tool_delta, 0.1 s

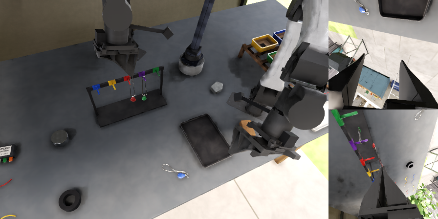R -69 451 438, -10 94 -32, 40 -26 -88, 2. L 232 525 239, -30 82 -49, 91 40 10, 75. Camera 658, 4 82 57, 100 -5 0

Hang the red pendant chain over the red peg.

R501496499500500500499
